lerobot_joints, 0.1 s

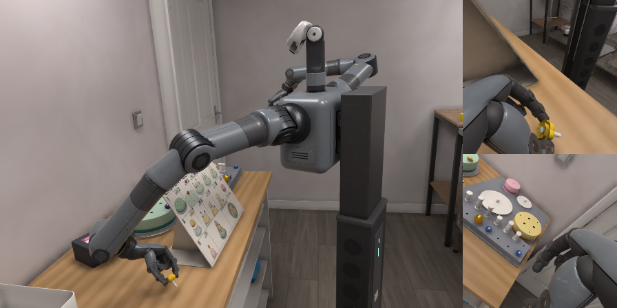R joints 75 127 -77 119 124 -49 -22, 459 -458 321, -1 0 -100, 90 43 -1, 22, tips 17 20 124, 26 73 125, 6 43 75, -13 40 67. L joints 49 86 -112 54 -30 91 62, 269 553 55, -61 2 -79, -10 99 10, 11, tips 16 -27 123, 25 -64 125, 6 -45 63, -14 -42 57. Torso joints 731. Base. Camera -424 1126 671, 58 -76 -29, -81 -58 -8
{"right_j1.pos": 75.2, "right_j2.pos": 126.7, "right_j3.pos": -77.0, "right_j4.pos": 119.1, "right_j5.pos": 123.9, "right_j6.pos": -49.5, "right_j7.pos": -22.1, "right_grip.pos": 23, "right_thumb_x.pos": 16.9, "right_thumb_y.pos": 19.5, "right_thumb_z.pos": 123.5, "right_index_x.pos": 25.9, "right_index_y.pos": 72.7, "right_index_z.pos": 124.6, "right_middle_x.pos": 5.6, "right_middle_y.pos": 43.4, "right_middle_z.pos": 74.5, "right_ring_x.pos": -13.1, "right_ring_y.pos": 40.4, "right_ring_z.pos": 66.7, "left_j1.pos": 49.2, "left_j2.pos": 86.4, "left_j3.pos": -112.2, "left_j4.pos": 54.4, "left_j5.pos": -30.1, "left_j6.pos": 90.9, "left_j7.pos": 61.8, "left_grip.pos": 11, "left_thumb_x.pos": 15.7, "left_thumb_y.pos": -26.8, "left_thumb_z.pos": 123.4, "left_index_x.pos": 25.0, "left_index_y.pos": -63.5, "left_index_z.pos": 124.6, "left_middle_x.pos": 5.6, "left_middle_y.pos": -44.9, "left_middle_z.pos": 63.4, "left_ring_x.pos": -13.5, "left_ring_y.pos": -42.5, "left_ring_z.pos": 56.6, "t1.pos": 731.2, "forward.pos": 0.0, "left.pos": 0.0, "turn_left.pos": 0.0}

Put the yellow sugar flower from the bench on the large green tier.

{"right_j1.pos": 75.2, "right_j2.pos": 126.6, "right_j3.pos": -77.0, "right_j4.pos": 119.0, "right_j5.pos": 123.9, "right_j6.pos": -49.5, "right_j7.pos": -22.1, "right_grip.pos": 24, "right_thumb_x.pos": 17.2, "right_thumb_y.pos": 19.5, "right_thumb_z.pos": 123.5, "right_index_x.pos": 26.3, "right_index_y.pos": 72.7, "right_index_z.pos": 124.6, "right_middle_x.pos": 5.6, "right_middle_y.pos": 43.7, "right_middle_z.pos": 74.3, "right_ring_x.pos": -13.3, "right_ring_y.pos": 40.5, "right_ring_z.pos": 66.2, "left_j1.pos": 48.5, "left_j2.pos": 88.3, "left_j3.pos": -108.8, "left_j4.pos": 54.0, "left_j5.pos": -26.4, "left_j6.pos": 88.0, "left_j7.pos": 54.9, "left_grip.pos": 0, "left_thumb_x.pos": 19.4, "left_thumb_y.pos": -42.9, "left_thumb_z.pos": 119.4, "left_index_x.pos": 24.2, "left_index_y.pos": -49.1, "left_index_z.pos": 119.8, "left_middle_x.pos": 5.6, "left_middle_y.pos": -45.0, "left_middle_z.pos": 63.4, "left_ring_x.pos": -13.4, "left_ring_y.pos": -42.5, "left_ring_z.pos": 56.4, "t1.pos": 731.2, "forward.pos": 0.0, "left.pos": 0.0, "turn_left.pos": 0.0}
